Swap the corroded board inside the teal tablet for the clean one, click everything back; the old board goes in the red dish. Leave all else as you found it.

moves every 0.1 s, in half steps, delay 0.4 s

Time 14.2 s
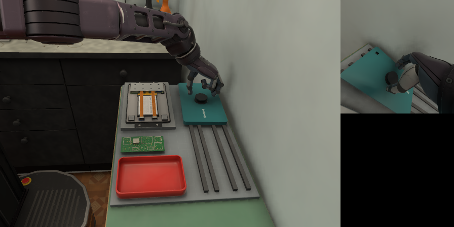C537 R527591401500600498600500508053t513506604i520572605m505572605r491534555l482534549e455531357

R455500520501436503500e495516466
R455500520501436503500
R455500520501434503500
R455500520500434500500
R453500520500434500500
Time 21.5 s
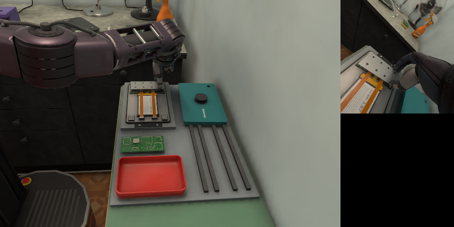C537 R496594415500600500491500600029t511518604i520558605m506561606r492536548l481535543e453544347

R499484496500504500500
R502472488500510500500
R515474463500528500500
R527488435500546500500e485480440
R535496419500558500500e478478429
R537500413500564500500e477478433
R536500415500564500500e478478441
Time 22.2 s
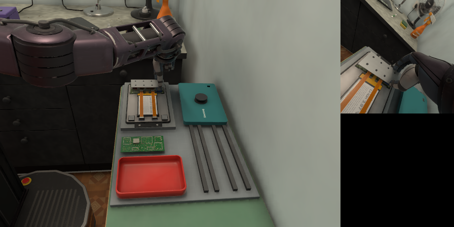C537 R497591414500600500494500600029t511518604i520558605m506561606r492536548l481535543e453542345

R537498418501562498500
R535500417500562500500
R536498415500564500500
R536498415500564500500
R538498416500564500500
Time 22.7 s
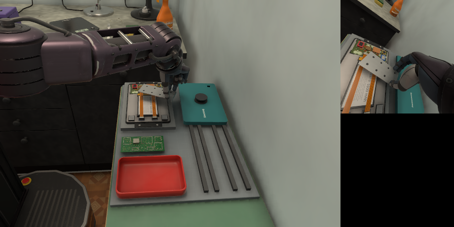C537 R506590394500600500541500591029t511518604i520558605m506561606r492536548l481535543e448537330

R538498416500564500500
R538498416500564500500e494484492
R534502421500562500500
R531506428501556498500
R519518452498538499500
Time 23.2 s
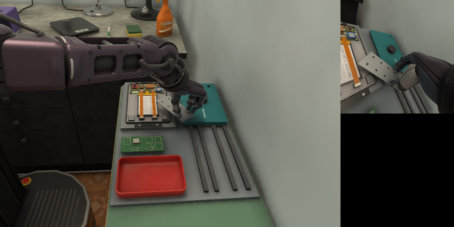C537 R515590373500600501582499557029t511518604i520558605m506561606r492536548l481535543e443533321

R508524477498518499500
R501520496
R499510502
hold
hold
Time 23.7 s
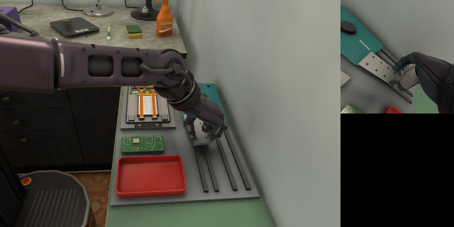C537 R524592354501600501599499512029t511518604i520558605m506561606r492536548l481535543e443532320

R497498501
hold
R497498501500502500500
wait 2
R497500503498502499500
R499502504497506497500
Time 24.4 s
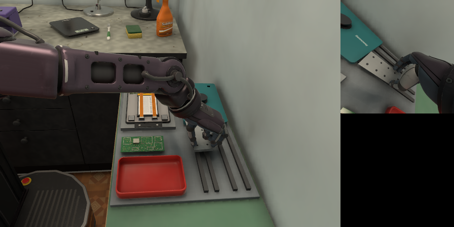C537 R524595353501600500600499510029t511518604i520558605m506561606r492536548l481535543e443533320

R499504504495508496500
R499506504495506496500
R497508501496504499500
R497510501
R497506501
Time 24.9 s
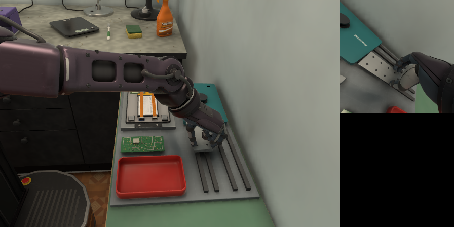C537 R524596353502600499600498506029t511518604i520558605m506561606r492536548l481535543e443533320

hold
hold
Rt505531488i498486496m499484493
Rt503516496i499497499m499494497r500499502l500500502
R497496501t502496500i500509500m499506499r500498505l501498506
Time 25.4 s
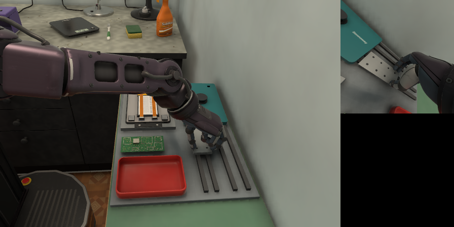C537 R524598353503600497600497504029t511518604i520558605m506561606r492536548l481535543e444534321

Rt502488501i500513501m500511500r500498507l500499504
Rt502485500i500514500m500511500
Rt501490500i500507500m500507500r500501503l500500501
Rt500497500m500502500r500500501l501499503
Ri500499500m500499500r500500501
hold
R499490504
R499476504
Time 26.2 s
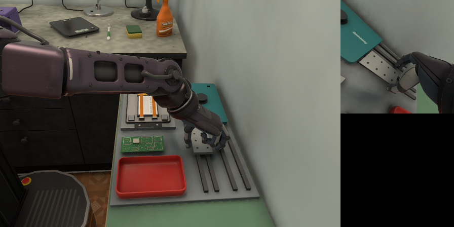C537 R524597353503600497600497504054t513506604i520573605m505573605r492534555l481533548e444534321

R497466501e497480497
R496466501e497478497
R497474501
hold
hold
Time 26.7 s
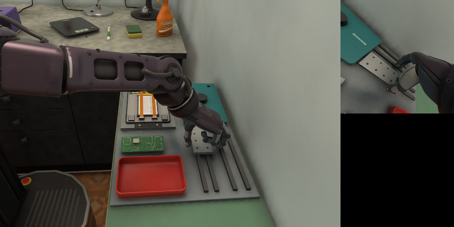C537 R524596353503600497600497504053t513506605i520572605m505572605r492534556l482532550e444533321

R497498501
hold
hold
Rt500498500i499503501m500496499
Rt500493500i497508501m499482492
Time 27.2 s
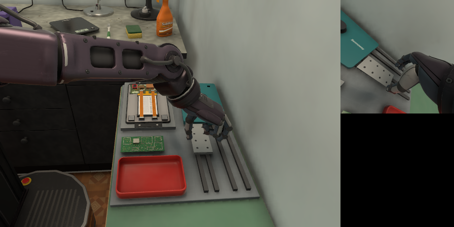C537 R524591353503600497600497504053t513506605i520572605m505572605r492534556l482532550e443530321

Rt500488499i495513499m499471477
Rt500486499i494513498m500471466
Rt500489499m501483467
Rm501494484
Rm500498494
Rm500500496
R496498505t500505501i499495501
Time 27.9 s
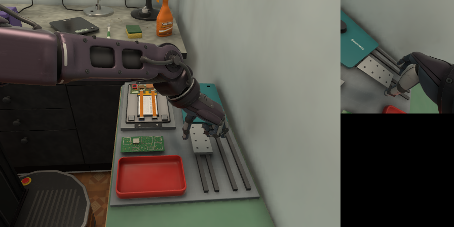C537 R524591353503600497600497504054t512498605i516583606m504547590r492534556l482532550e443530321

R489498519t501510499i500489497
R478498539t500514494i500486491
R463498563501498498500t500513488i500487487
R450498582503496499500t500511488i501490490
R442498592t501511492i501490495e507486515
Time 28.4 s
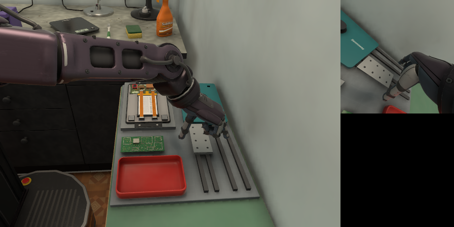C537 R524591353503600497600497504059t512490603i513588604m505537563r492534556l482532550e443530321

R440498598502498501500t501511497i501490499
R440498598502496501500t501509499i501488500
R442500598t501510499i501492500
R441500596502496501500i501495500
R441498596i500497500e521492550
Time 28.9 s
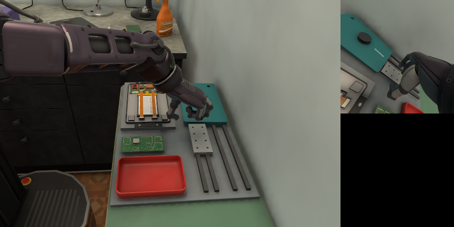C537 R515591369504600498600497505028t513511592i513566592m505537562r492534556l482532550e444528322

R444498595502496501500t499499500i500497499
R448500588t500502498i502490496m500500499r500500498l500501498
R461506563502498501500t500502500i500499500m500500501r499500500l500501500
R477508536t501506498i501495498m500500499r500500499l500500499
R488508517t500501501i499505502m500500501r500500501l500500501
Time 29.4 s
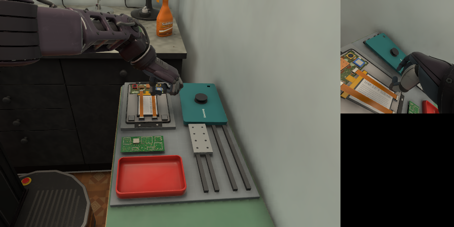C537 R502591390504600499600497508010t515523590i515555592m505537562r492534556l482532550e449527332

R493506508
hold
hold
hold
hold
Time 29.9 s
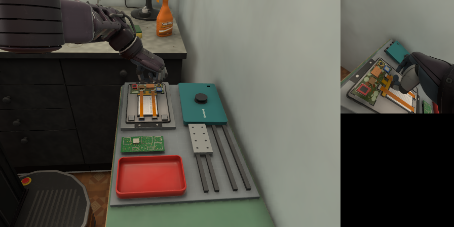C537 R492592406503600500600497509003t515527589i516549590m505537562r492534555l482533550e452528341

hold
R499510504
R501522504
R501530503
R501530503
R499524502e502512505
R499518504e501506503
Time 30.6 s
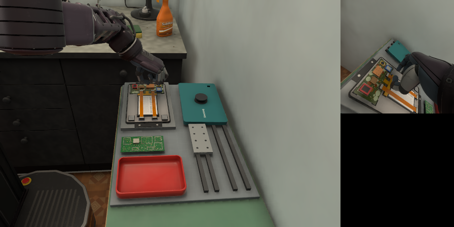C537 R492594407503600500600497509006t514526590i515554592m505537562r492534556l482533550e452528341

R499510504e501504503
Re500500500
hold
R497500501
hold
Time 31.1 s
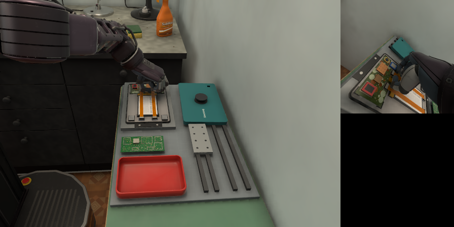C537 R493600407503600500599497509006t514526590i515554592m505537562r492534556l482533550e453532343

Rt500505500i500495500
hold
Ri500495500
Rt500498500i501495500
Ri501495500
Ri501495500
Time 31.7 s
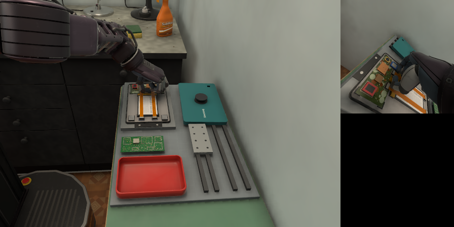C537 R493600407503600500600497509005t514527590i515553592m505537562r492534556l482533550e453532343

Rt500501499i500499499
Rt500505498i500497497m500500498r500500498l500500498
Rt501505498m500500497
Rt501504499i501496498r500500497l501500498
Rm500500497l501500498
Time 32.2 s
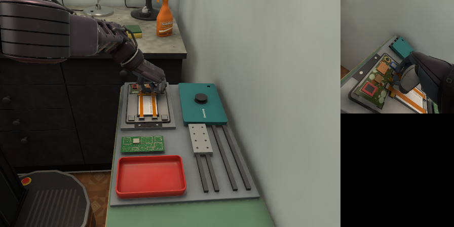C537 R493600407503600500600497509001t514527590i516546592m505537562r492534556l482533550e453532343

Rr500500498
Rm500500497r500500498l500500498
Rr500500498l500500498
R497498501
hold
R497496501
R497494501t500504499i500495498m500500499r500501499l500501499
R497492501
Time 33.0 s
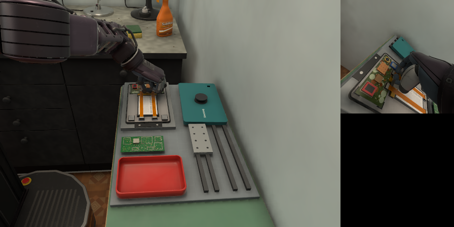C537 R493600407503600500600497509000t515530590i516546591m505537557r492533551l482533546e453532343

R498490499
R498488499
R497492501
R499494504
hold
hold
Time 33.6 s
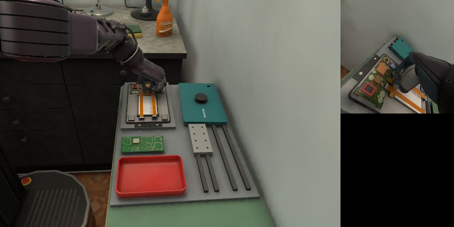C537 R493599407503600500599497509000t514530591i516546592m505537556r492534550l482534545e453532343

hold
R506486502
R520474503
R555476506
R586488509
R603498508e510514544
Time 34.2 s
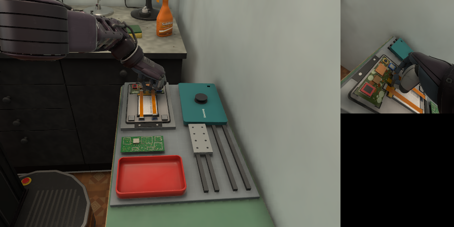C537 R493598407503600500600497509000t514530591i516546592m505537556r492534550l482534545e452531342

R600500510e509514552
R576506507e509518548
R545510505499500497500e504518531
R520508503e501512515
R508506503e504506506
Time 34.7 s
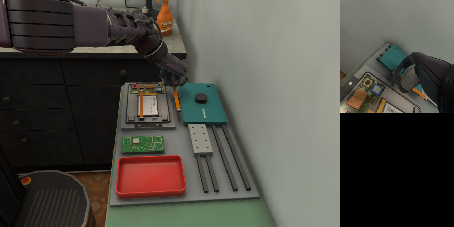C537 R508594408503600500600497509000t514530591i516546592m505537555r492534550l482534545e454531348

hold
hold
hold
hold
hold
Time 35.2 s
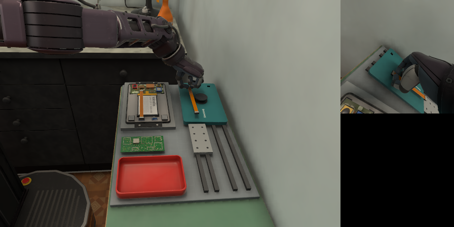C537 R520596409503600500600497509000t514530591i516546592m505537555r492534550l482534545e455534355

R497502501502502501500
R500506500505504504500
R500508500507506505500
R500508500505506504500
R499510502503504503500
R499510502
R497508501
R497504501
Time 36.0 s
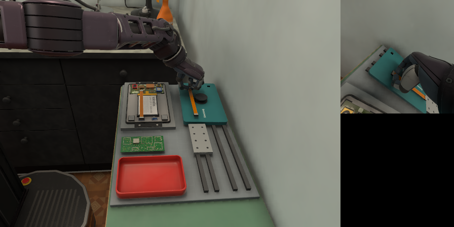C537 R520598409502600503600498507000t514530591i516546592m505537555r492534550l482534545e455535355

hold
hold
Ri501496498r500501500
Rt500501499i500501499m500500502r500500502l500500501
Rt500497500i499506500m500498504r500500503l500499503
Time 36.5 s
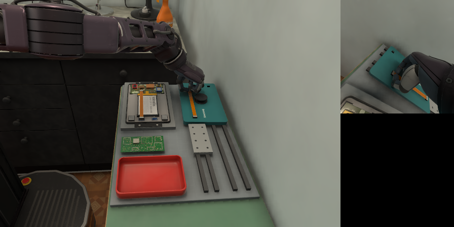C537 R520599409500600504600500505000t514530591i516545592m505537555r492534550l482534545e455537355

Rt500495500i499508500m500500506
hold
Rt501496501m500501503r500500502l500500501
Rt500499500l500500501
Rl500500501
Rr500500502l500500501
Rl500500501
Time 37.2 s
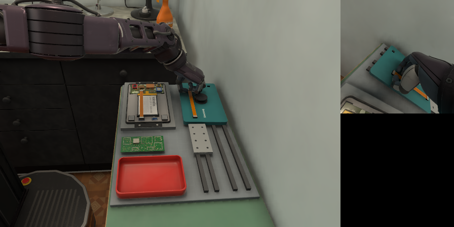C537 R520600409500600504600500505005t514526590i515553592m505536561r492534552l482533547e455537356

hold
Rl501500501
hold
R497494501
R496478501
R489462500r500499500
R460460499499498497500
R427470498
R400484495497496497500e489464447
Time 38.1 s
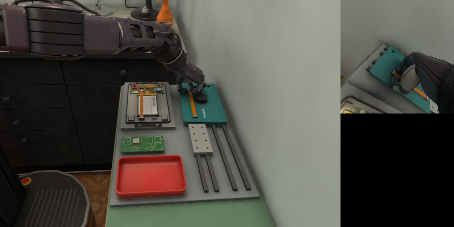C537 R520599409500600504600500505007t514525590i515554592m505536562r492534555l482533550e455537355

R390494493496496499500
R388500493496496499500
R392502494496496499500
R415500496e494492481
R443500499e496488492
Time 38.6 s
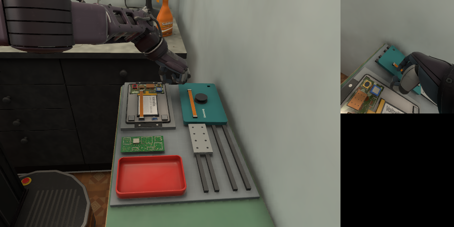C537 R506592408503600503600497507007t514525590i515554592m505536562r492533556l482533550e453530347

R468502500e499496497
R485502501498500499500
hold
hold
hold
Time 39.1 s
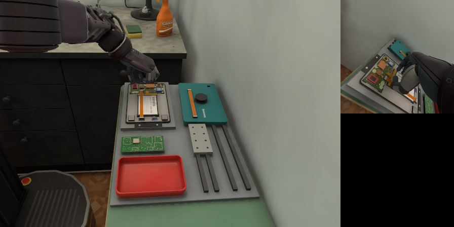C537 R485592406504600501599496510007t514525590i515554592m505536562r492533556l482533550e451527340

hold
R497498501
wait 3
R497518503
R497536503499500502500
R497540501
R499530502
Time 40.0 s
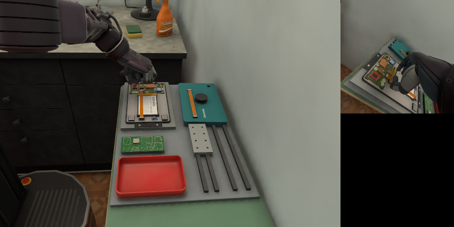C537 R484592406504600500599496510007t514525590i515554592m505536562r492533556l482533550e451527339

R499516502
R497508503
R497502501
hold
hold
